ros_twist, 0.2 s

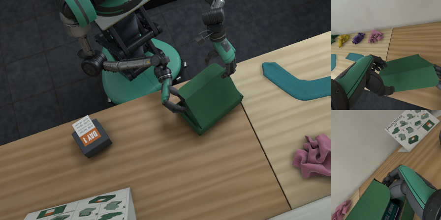R 624 -100 925, 92 31 -25, 32 -95 -1, 0, tips 15 37 124, 21 51 125, 4 51 125, -12 49 121, -27 59 109. L 601 70 1017, -7 -30 -95, -96 -25 14, 65, tips 15 -7 124, 21 -87 125, 4 -87 125, -13 -88 122, -27 -89 109. Base. Camera 991 -397 2180, -30 17 -94, 61 79 -5

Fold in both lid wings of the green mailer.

right_twist: {linear: {x: 0.000, y: 0.000, z: 0.000}, angular: {x: 0.00, y: 0.00, z: 0.00}}
right_gripper: {position: 0.000}
right_thumb: {thumb_x: 0.000, thumb_y: 0.000, thumb_z: 0.000}
right_index: {index_x: 0.000, index_y: 0.000, index_z: 0.000}
right_middle: {middle_x: 0.000, middle_y: 0.000, middle_z: 0.000}
right_ring: {ring_x: 0.000, ring_y: 0.000, ring_z: 0.000}
right_little: {little_x: 0.000, little_y: 0.000, little_z: 0.000}
left_twist: {linear: {x: 0.036, y: -0.102, z: -0.012}, angular: {x: 0.35, y: 0.38, z: -0.47}}
left_gripper: {position: 0.065}
left_thumb: {thumb_x: 0.000, thumb_y: 0.000, thumb_z: 0.000}
left_index: {index_x: 0.000, index_y: 0.000, index_z: 0.000}
left_middle: {middle_x: 0.000, middle_y: 0.000, middle_z: 0.000}
left_ring: {ring_x: 0.000, ring_y: 0.000, ring_z: 0.000}
left_little: {little_x: 0.000, little_y: 0.000, little_z: 0.000}
cmd_vel: {linear: {x: 0.000, y: 0.000}, angular: {z: 0.00}}
